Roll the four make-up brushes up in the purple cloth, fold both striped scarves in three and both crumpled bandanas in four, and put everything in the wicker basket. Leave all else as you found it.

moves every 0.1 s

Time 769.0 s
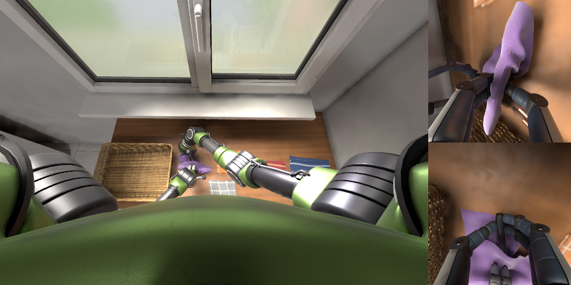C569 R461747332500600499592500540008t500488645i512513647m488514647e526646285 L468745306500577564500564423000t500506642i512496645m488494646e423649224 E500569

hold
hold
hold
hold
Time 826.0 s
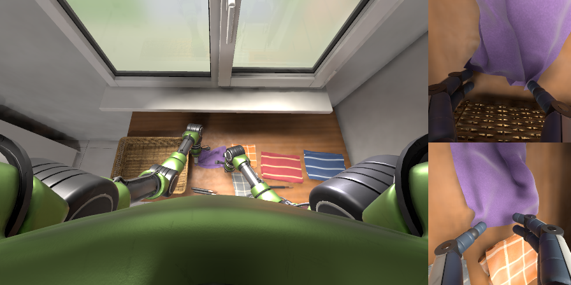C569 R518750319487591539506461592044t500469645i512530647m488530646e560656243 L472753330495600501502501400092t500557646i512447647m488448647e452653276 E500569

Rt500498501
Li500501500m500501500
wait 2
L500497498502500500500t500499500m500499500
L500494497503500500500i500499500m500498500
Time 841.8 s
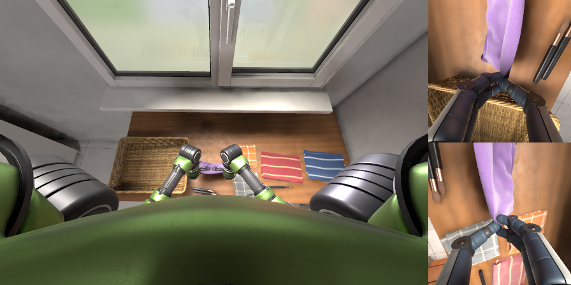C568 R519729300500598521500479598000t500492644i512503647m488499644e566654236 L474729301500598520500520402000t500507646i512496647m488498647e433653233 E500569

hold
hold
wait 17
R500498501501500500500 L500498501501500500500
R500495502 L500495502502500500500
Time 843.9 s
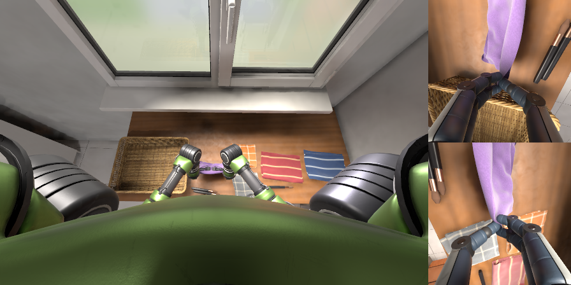C568 R519729301500598521500479598000t500492644i512503647m488499644e567654236 L474729301500598521500521402000t500507646i512496647m488498647e433653233 E500569

R500492504503500500500 L500492504503500500500
R500489505504500500500 L500489505504500500500
R500487506505500500500 L500487506505500500500
R500486507505500500500 L500486507506500500500
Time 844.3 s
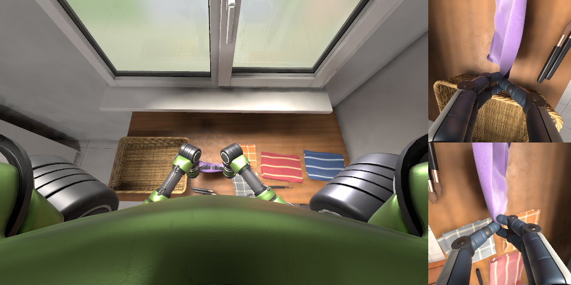C568 R519725303500597526500474597000t500492644i512503647m488499644e567654236 L474725303500597526500526403000t500507646i512496647m488498647e433653232 E500569

R500486507506500500500 L500486507506500500500
R500486507506500500500 L500486507505500500500
R500485507506500500500 L499486507505500500500
R500485508506500500500 L500485507505500500500
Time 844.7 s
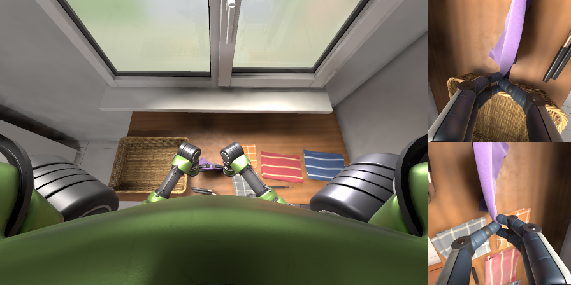C568 R519721305500595531500469595000t500492644i512503647m488499644e568654235 L474721306500595531500531405000t500507646i512496647m488498647e432653231 E500569

R500485508506500500500 L500485507506500500500
R500486507505500500500 L500485507506500500500
R500486507505500500500 L500486508506500500500
R500486507506500500500 L500486508506500500500
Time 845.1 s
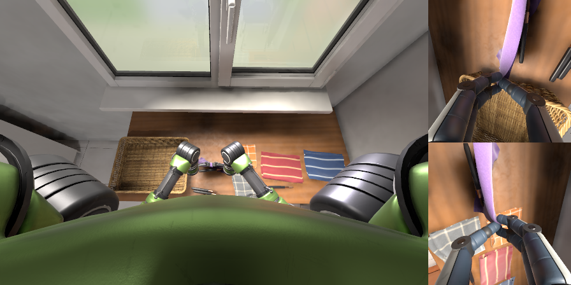C568 R519715309500593538500462593000t500492644i512503647m488499644e569653234 L474715309500592538500538408000t500507646i512496647m488498647e431652230 E500569

R500485508506500500500 L500486508506500500500
R500485507506500500500 L500486507505500500500
R500486507505500500500 L500486507505500500500
R500487506505500500500 L500487506505500501500
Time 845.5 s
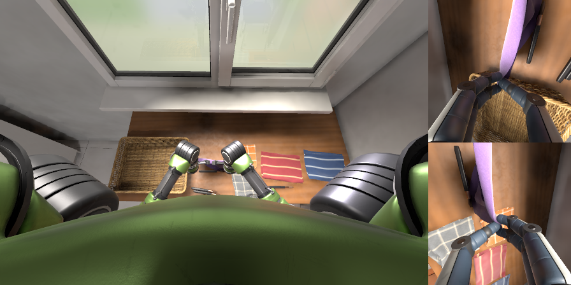C568 R519710311500590544500456590000t500492644i512503647m488499644e570653233 L474710312500590544500544410000t500507646i512496647m488498647e430652229 E500569

R500490506504500500500 L500489505504500501500
R500492504503500500500 L500492504503500500500
L500495502502500500500
Lm500517491
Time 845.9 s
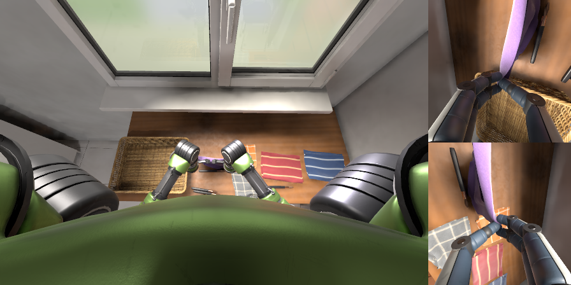C568 R519708313500588547500453588000t500492644i512503647m488499644e570653233 L474708313500588547500547412000t500507646i512496646m488498647e430652229 E500569

R500499500
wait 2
L500500500
R500500501 L500501501
R500502504501500500500 L500502504
R500504509 L500504509501500500500
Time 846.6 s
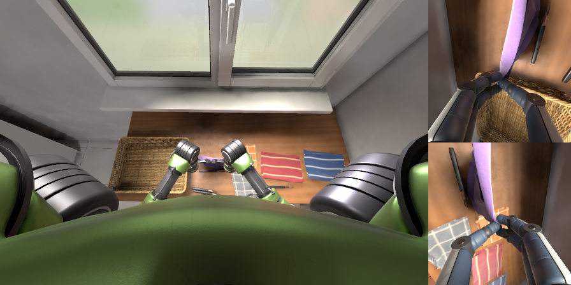C568 R519708313500588547500453588000t500492644i512503647m488499644e570653233 L474708314500588547500547412000t500507646i512496646m488498647e430652229 E500569

R500508515 L499507516
R501511521501500500500 L499511521501500500500
R501514524 L500513524501500500500
R500516525502500500500 L500516524501500500500
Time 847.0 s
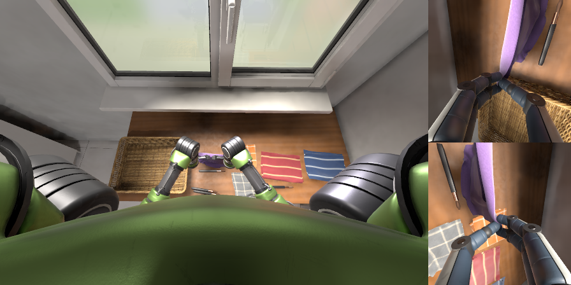C568 R519711320500588548500452588000t500492644i512503647m488499644e566654236 L474711320500588548500548412000t500507646i512496646m488498647e434654233 E500569

R500517524 L500518524502500500500
R500519523 L499519523
R500520522 L500520522
R500521522501500500500 L500521522
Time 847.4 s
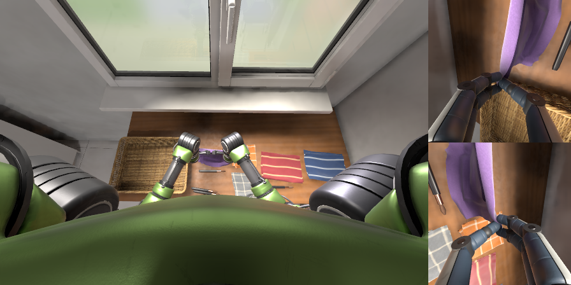C569 R519718328500587549500451587000t500492644i512503647m488499644e562655242 L474718329500587549500549413000t500507646i512496646m488498647e438655238 E500569

R500522521 L500522522501500500500
R500522521 L500522522
R500522521501500500500 L500522521
R501522521 L500522521
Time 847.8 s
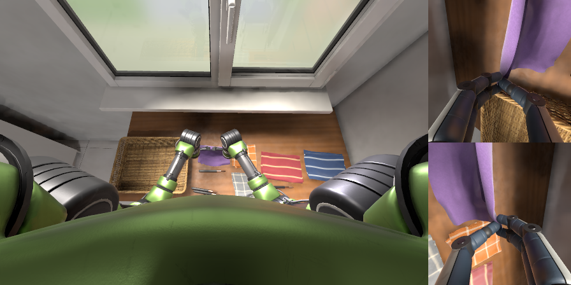C569 R519725335500587549500451587000t500492644i512503647m488499644e558656247 L474725335500587550500550413000t500507646i512496646m488498647e441656245 E500569

R501521522 L500522521
R500521522 L500521521
R500521522 L500521521
R500521522 L500520522
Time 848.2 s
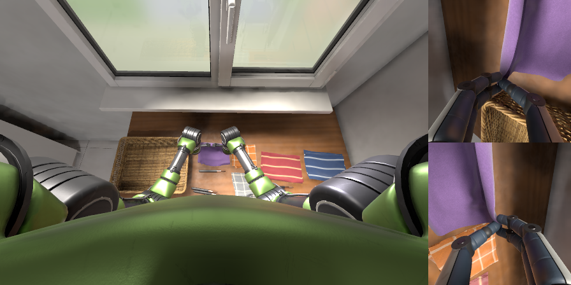C569 R519733344500587550500450587000t500492644i512503647m488499644e554656255 L474733344500587550500550413000t500507646i512496646m488498647e445656253 E500569

R500521521 L500521522
R500521521 L500521522
R500521522 L500521521
R500520522 L500520521
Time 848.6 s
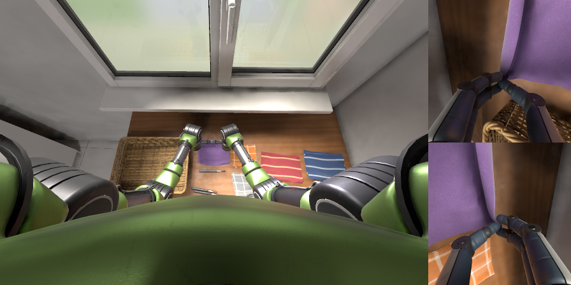C569 R519741351500587550500450587000t500492644i512503647m488499644e551656263 L474741352500587550500550413000t500507646i512496646m488498647e448656262 E500569

R500520520 L500520521
R500518518 L499518519
R500514514 L499514515
R500509510 L500510510
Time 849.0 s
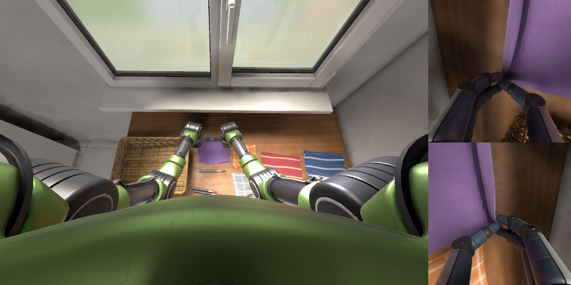C569 R519748358500587550500450587000t500492644i512503647m488499644e547654272 L474747358500587550500550413000t500507646i512496646m488498647e450654270 E500569

R500505505
hold
hold
hold
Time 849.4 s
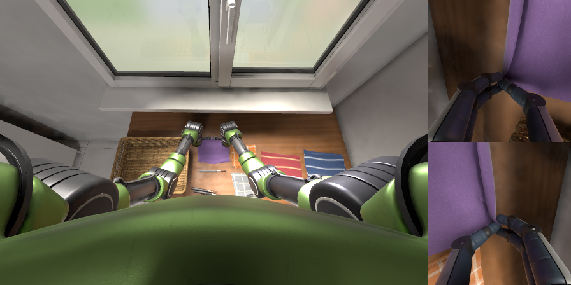C569 R519749359500587550500450587000t500492644i512503647m488499644e547653274 L474749360500587550500550413000t500507646i512496646m488498647e451654273 E500569

hold
hold
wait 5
R500499500t500518490i500485492m500491495 L500499500t500479488i500514492m500515491
Rt500506496i500497497m500502499 Lt500492494i500503496m500502496
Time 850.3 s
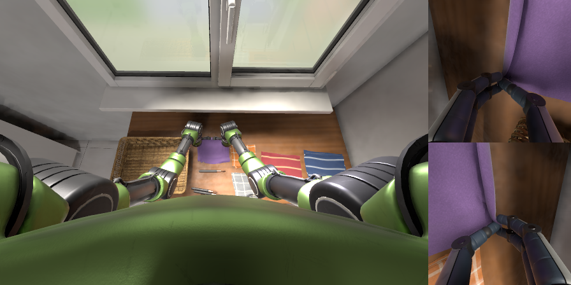C569 R519749359500587550500450587000t500492644i512504647m488500644e547653274 L474749360500587550500550413000t500507646i512496646m488498647e451654273 E500569

R500499501t500489500i500514500m500518502 L500500501501500500500t500510499i500486500m500485500
R500499502501500500500t500481501i500522500m500520502 L500500502t500520500i500479500m500478500
R500499503t500480502i500523501m500523502 L500500502501500500500t500522501i500478501m500477501
R500500503t500488501i500513500m500514501 L500500503501500500500t500513501i500487501m500486501
